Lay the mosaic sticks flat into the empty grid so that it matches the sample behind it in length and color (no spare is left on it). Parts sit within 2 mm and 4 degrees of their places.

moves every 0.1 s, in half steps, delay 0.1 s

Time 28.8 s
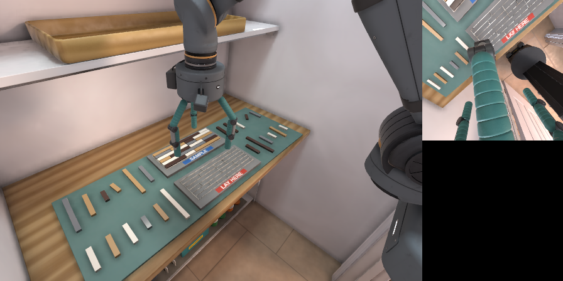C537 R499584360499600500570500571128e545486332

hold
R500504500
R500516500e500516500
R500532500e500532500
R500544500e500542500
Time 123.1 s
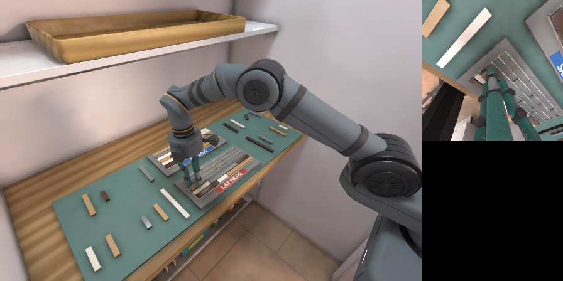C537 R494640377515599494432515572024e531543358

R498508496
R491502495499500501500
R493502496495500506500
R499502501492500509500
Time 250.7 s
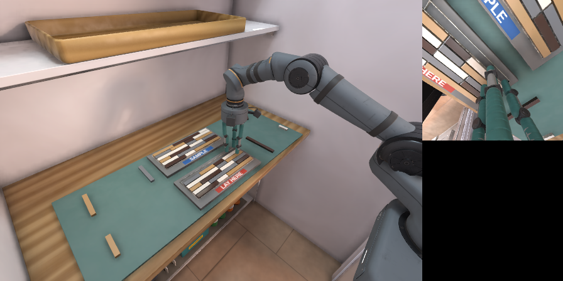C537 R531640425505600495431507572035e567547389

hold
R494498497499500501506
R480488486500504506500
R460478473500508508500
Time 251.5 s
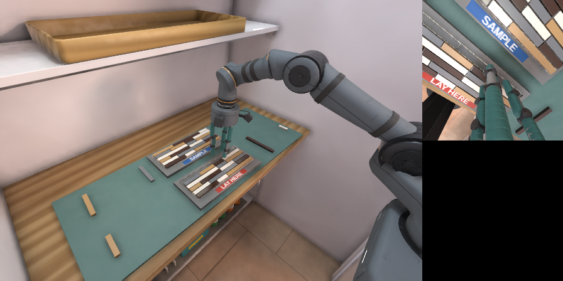C537 R515636413494600495439500580041e564544384

R406498439501520520500e482508464
R406498439502520518500
R405498438502520518500
R406500439503520520500
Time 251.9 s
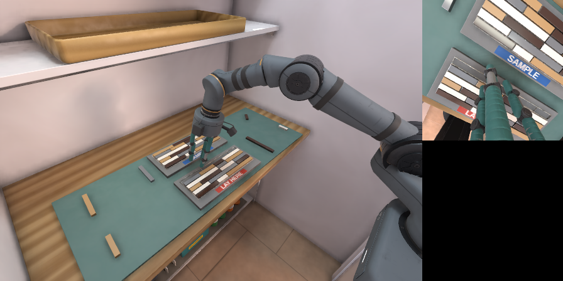C537 R494635400479598498453492588041e558545375

R406500439503520520500
R406498439503518520500
R405498440505518521500
R405500440506520520500
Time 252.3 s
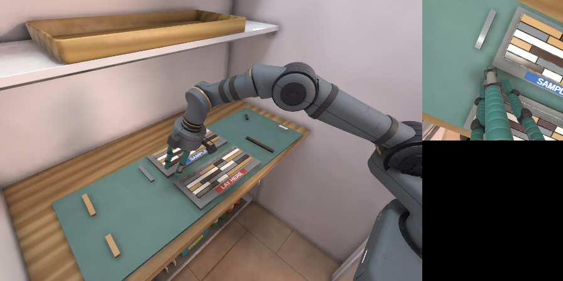C537 R473635386466594504468484594041e551547365

R406500442506520520500e460528449
R405500440506520520500e460534446
R406500442508520518500e452538443
R405500440509520517500
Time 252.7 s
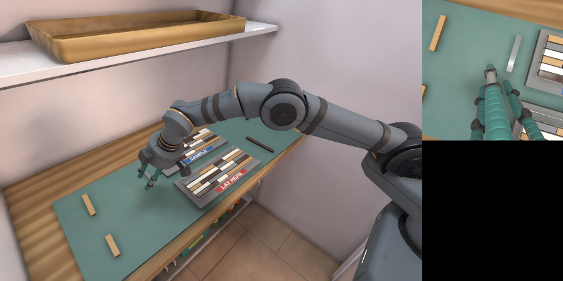C537 R452635373455588514486478596041e542552354

R405500440510520518500
R406504442510520518500
R405504443512520519500
R409506445510520518500
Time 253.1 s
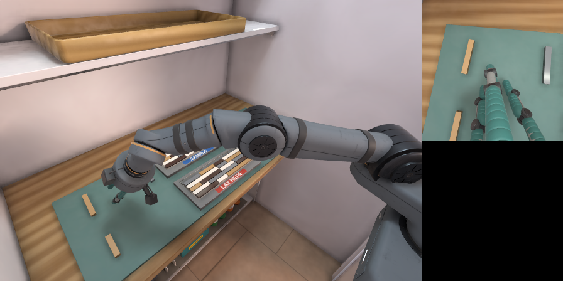C537 R432635359448581526503472596041e529561340

R428510457509516514500
R453514474509510511500
R477508492
R494502500503502503500
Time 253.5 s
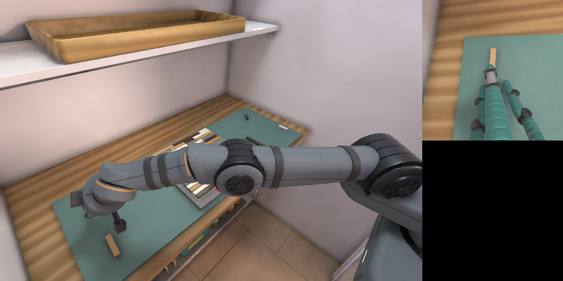C537 R418638350444575535515468593041e518572326

hold
hold
R482508510503492500504
R468516519501484499500
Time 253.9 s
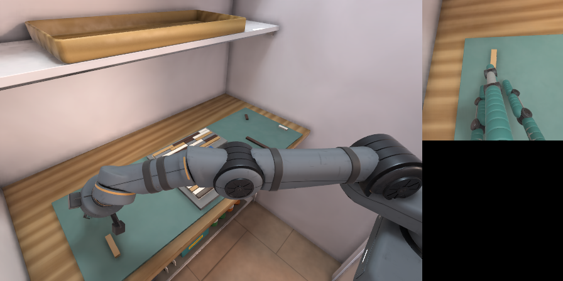C537 R417638350443574536515467593041e517573325

R462520522500482500500
R465518519501482501500
R478516512
R492516503
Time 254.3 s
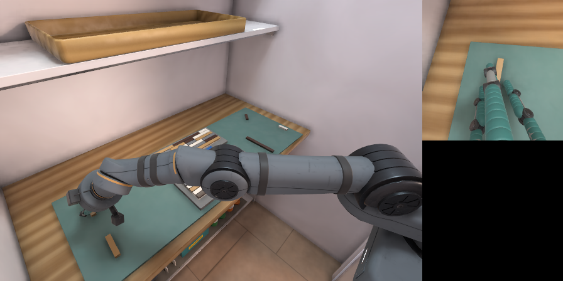C537 R410642355440574529504466594045e513576326

R499512501
R502508504499500501491
R503508500
R506510500500500500484
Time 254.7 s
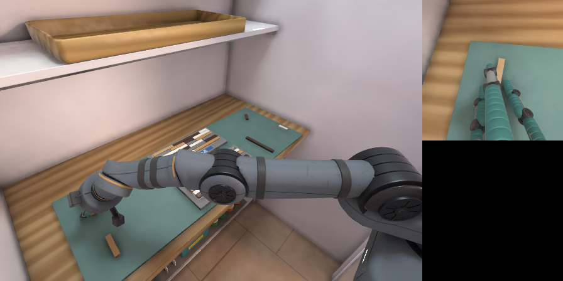C537 R410644355439574529503466594042e512579325

R504510496
R503508494500500500482
R501508496
R501508499
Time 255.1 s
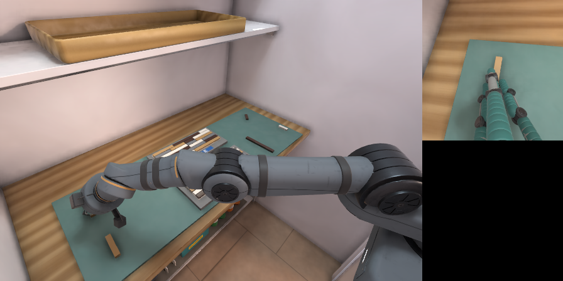C537 R411645354439574529504466594022e513579326

hold
hold
R518502501
R540498502
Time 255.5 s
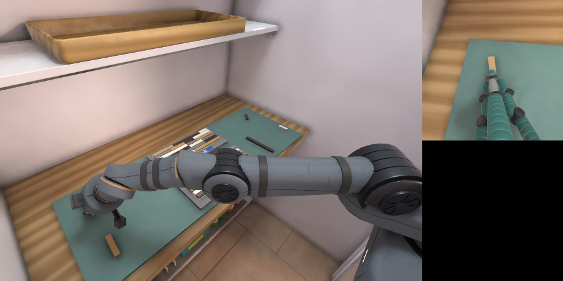C537 R411645354439574529503466594019e513579326

R562496504e546452533
R575498502
R581498496
R581498499
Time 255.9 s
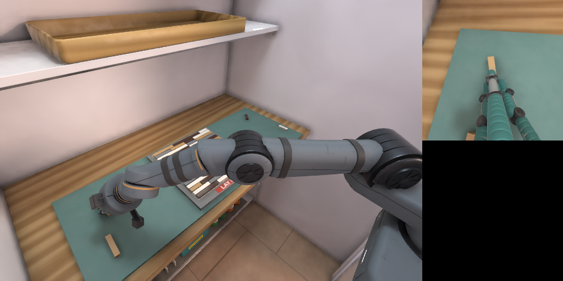C537 R425645354439573529504466594019e523572333

R581498499
R581500499500500497500
R578500499
R578500499
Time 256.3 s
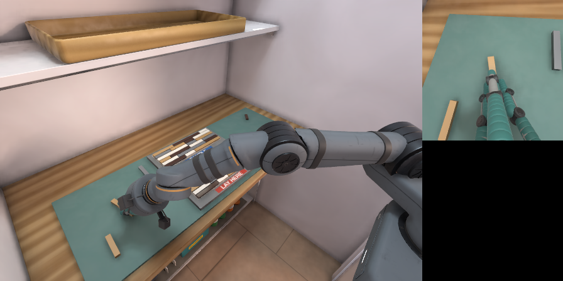C537 R442645354439574529503466594019e539568336

R578498499
R575498499
R564502500
R547504500499500499517
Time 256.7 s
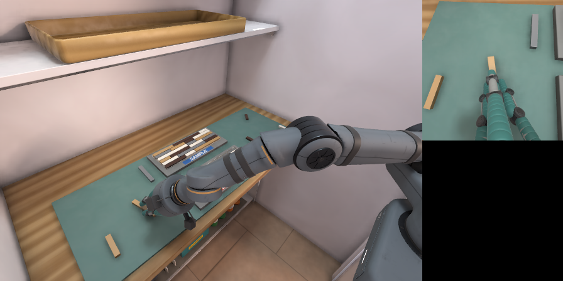C537 R459645354439574529503466594019e555564336

R523502502
R503496503
hold
R499498501
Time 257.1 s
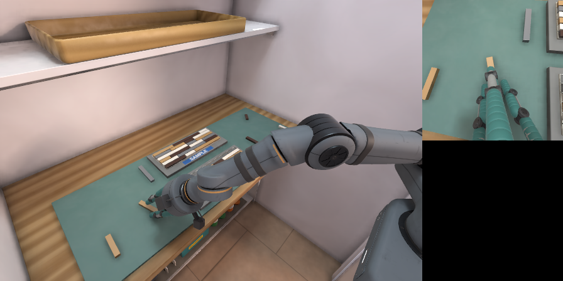C537 R463644354439574528503466594035e560563335

R499490501
R499478501
R499470501498506496500
R499474504495512487500
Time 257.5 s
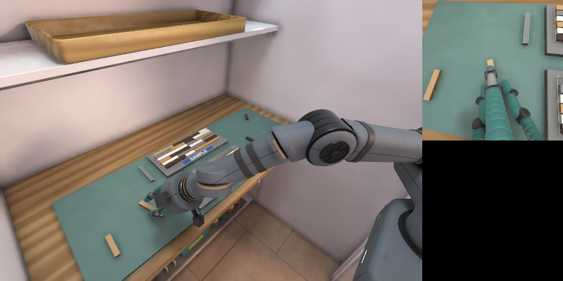C537 R463641354440575529504467594036e560560336

R496482504492518482503
R497492506488524478500
R497496506485526475500
R497498506485526475500
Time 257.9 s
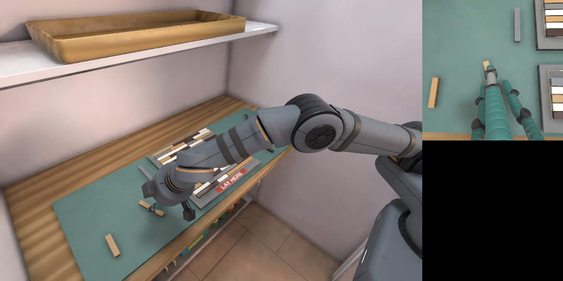C537 R463638355456584531513472595039e551552336

R499500504485524478500
R497500506482524481500
R497500506480526481500
R496502504480526481500
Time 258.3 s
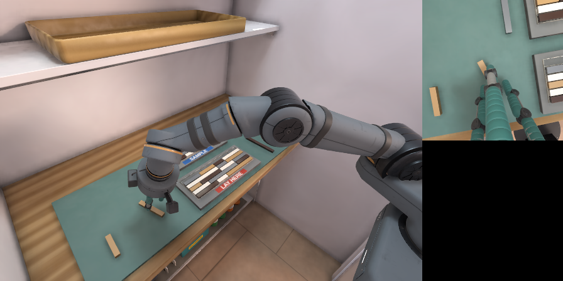C537 R462638357476594525527482594039e537551338

R496502504480526484500
R497502506480526484500
R496502507478526485500
R495504506478524488500
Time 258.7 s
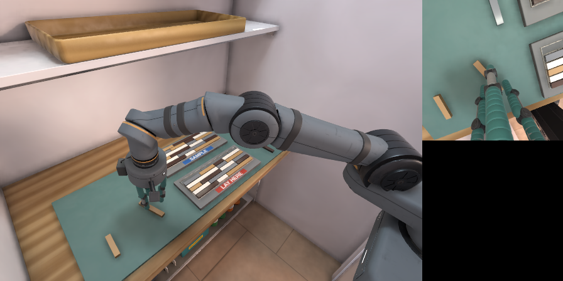C537 R461638357493599512544492590039e525554340

R496506504483518492500
R499504504489512495500
R500502503494508497500
hold
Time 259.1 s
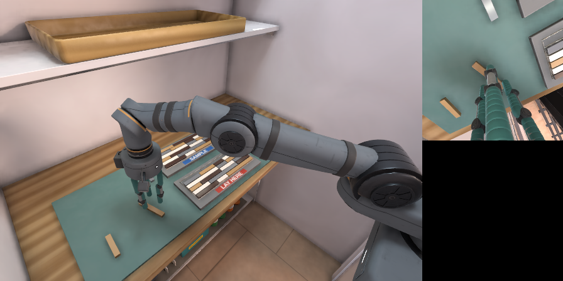C537 R461639358500600500554500584039e517561341

hold
hold
hold
hold
R503520497500490500500
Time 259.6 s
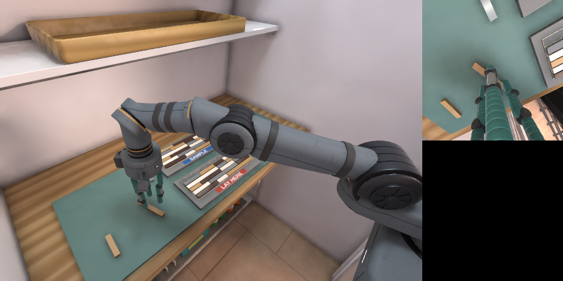C537 R461639358500600500555500584039e517562341

R504538496500480500500
R501534496500486500500
R500520497500496500480
hold
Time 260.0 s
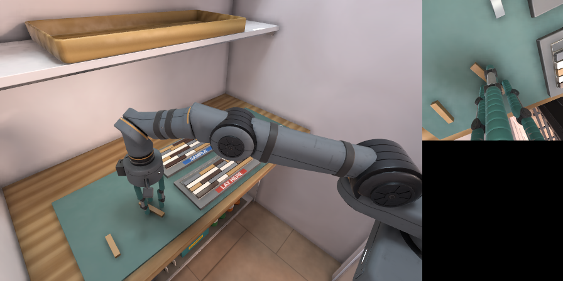C537 R461645357500600500547500588039e517564342

R499500499
hold
hold
hold
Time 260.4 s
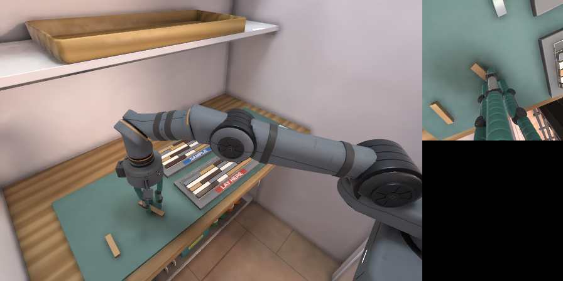C537 R461646357500600500547500588025e517565341

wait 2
R500492500
R500478503500498500500
R506460508500492500500
R513450515497484500500
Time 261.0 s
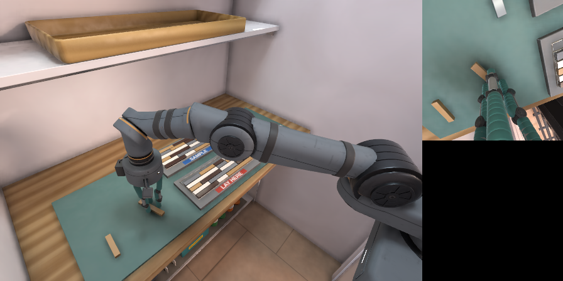C537 R461643357500600500546500589024e517563341

R523458525496474502500
R529474533494468500500
R529486536494464500500
R528494535496464499500
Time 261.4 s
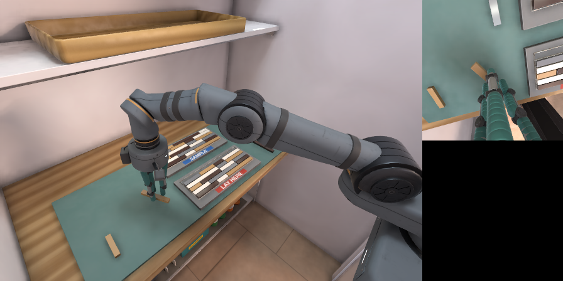C537 R465635362499600498529502596024e521555346

R529498533496464499500
R531496534496464499500
R532498536496464499500
R529500536494464497500
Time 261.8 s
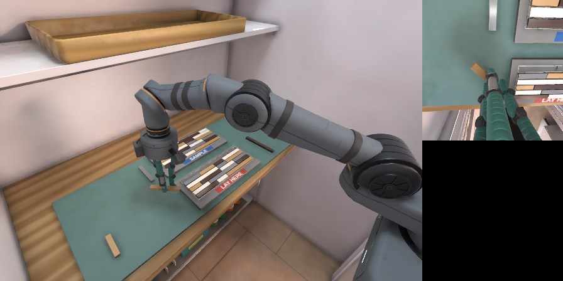C537 R472634370501600495501505600024e525552353

R529502536494466497500
R529502533497464497500
R531500534497464497500
R529500536497464497500
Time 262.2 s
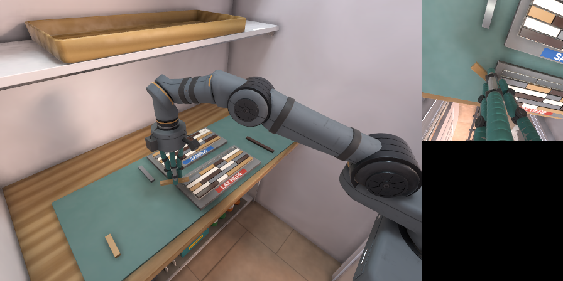C537 R478634378504600492474509596024e528553358

R529504536497464497500
R529506536497464497500
R531508534496464496500
R529510533497466497500
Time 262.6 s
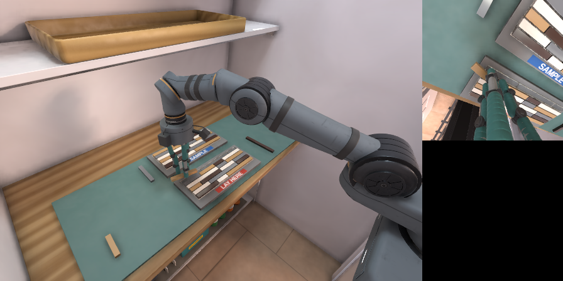C537 R485635386508599491449512585024e529555363

R522516526497472497500
R515518519500482497500
R507514507501492499500
hold
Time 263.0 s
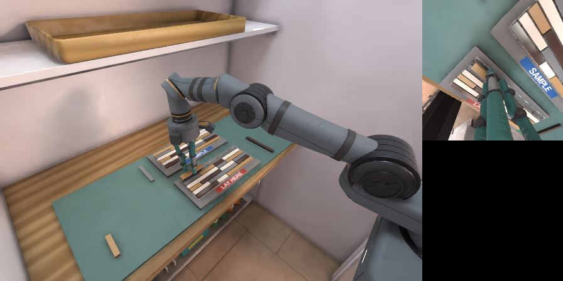C537 R490638392512599491433515572024e530560366

hold
hold
R499506499499498501500
R499512499
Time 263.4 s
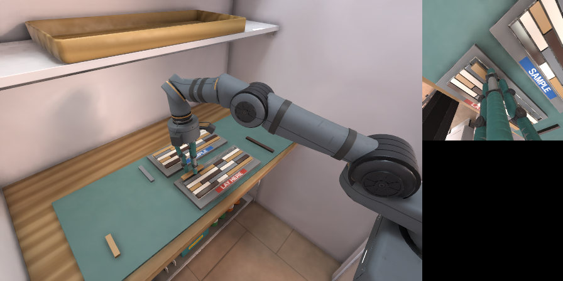C537 R490638392512599492432514572024e530559366

R501514496
R501514496
R497508494
R494502495499500501500
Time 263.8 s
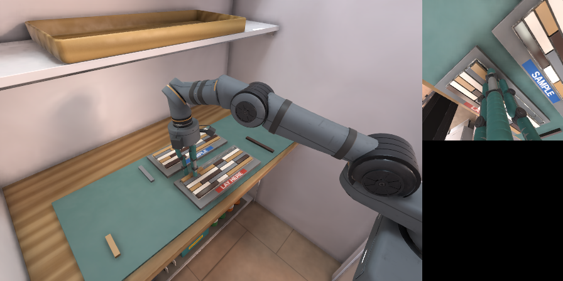C537 R490641391512599492431514571024e530559366

R493502496497500503500
R496502502496500504500
R494502503
R495502506
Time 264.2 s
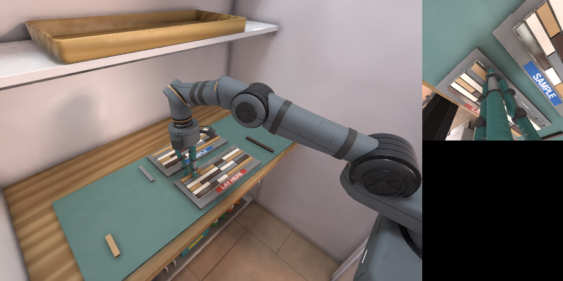C537 R490642391510599490431514571024e531560367

R497502503506500505500e516472504
R500502500512500511500
R501500501509500511500
hold
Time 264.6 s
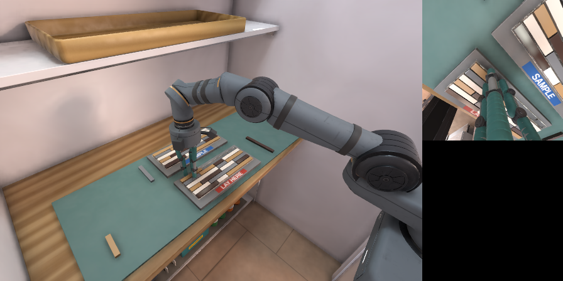C537 R490642391507600494431509572024e534554367

R499502501
hold
R499502501501498501511
hold
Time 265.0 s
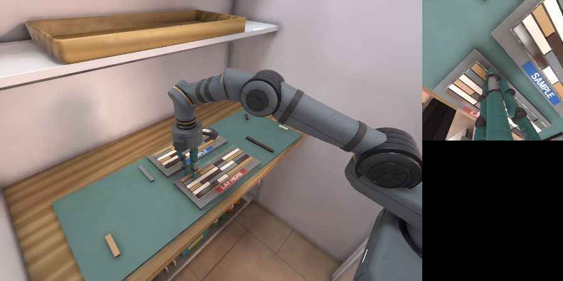C537 R490642391505600495431507572024e535552367

R499502501500500500500
hold
hold
R501492499
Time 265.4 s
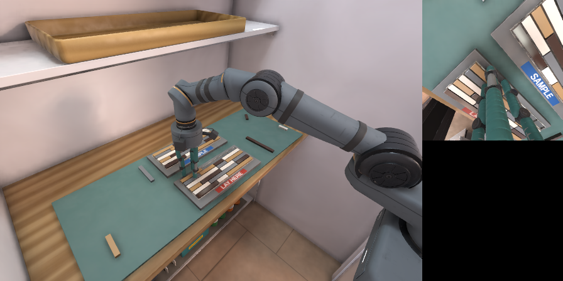C537 R489642391505600495430507571035e535552367

R501484499
R501486501
hold
hold
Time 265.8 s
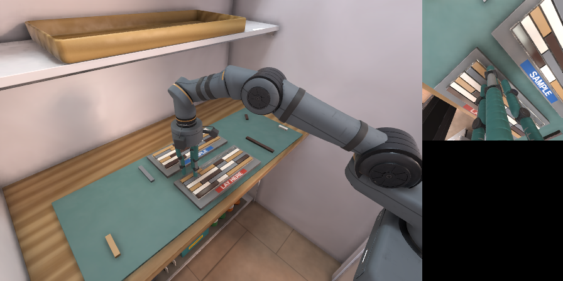C537 R490640391505600495430507571035e535551367

hold
R513488510500508500503
R527478520500516500500
R546482533501526501500
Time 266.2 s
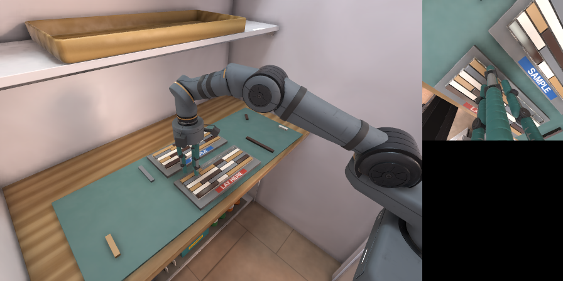C537 R491638393504600495433506574038e536550367

R558490541501534501500
R562494545500536500500
R562496545500536500500
R562498542501536501500
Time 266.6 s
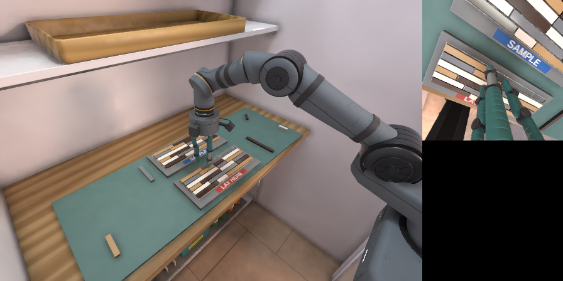C537 R504636402502600495454505589038e546542373

R563498543501534501500
R564498546501536499500
R562500545501536499500
R562502545501536499500
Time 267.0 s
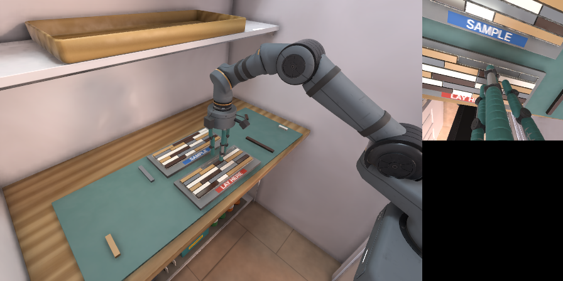C537 R518635412500600496480504598038e557537379

R563500543500536500500
R564500546501536501500
R564500546501536499500
R562500545501536499500
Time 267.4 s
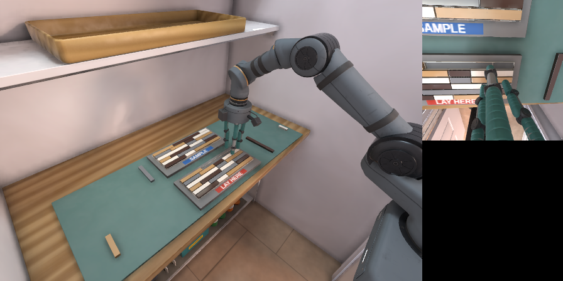C537 R532636422499600497508503600038e566535385

R562502545501536499500
R563502543501534499500
R563502543501534499500e543504521
R562502545501536499500e543506521
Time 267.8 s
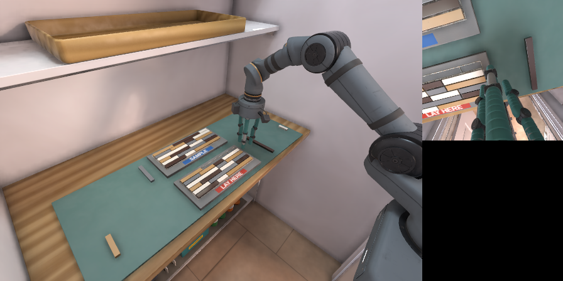C537 R546636432499600498535502594038e575534391

R562502545501536499500e539506523
R562506545501536499500
R561510544501534499500
R546512535501526499500
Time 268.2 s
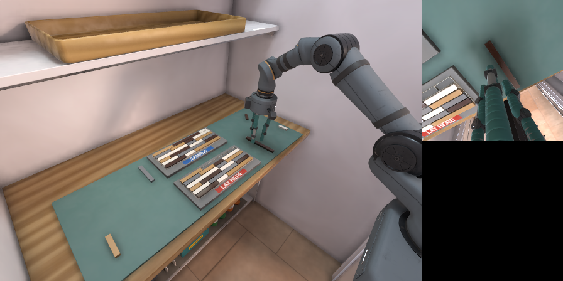C537 R560637442499600499559501580038e584536396

R532514522501518499500
R514510511503510500500
hold
hold
